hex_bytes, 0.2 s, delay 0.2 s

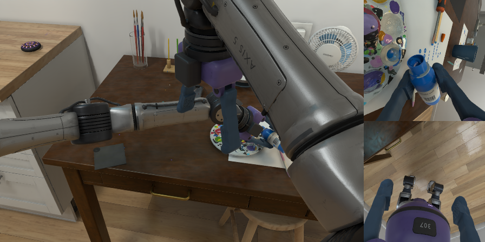R 33 285 352, 0 100 0, 55 0 -83, 100. L 252 576 641, 78 61 12, 55 -76 34, 29. Camera 628, -1 62 78, 100 2 0

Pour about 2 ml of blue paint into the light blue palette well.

800800800800800800000801800800800800800C61
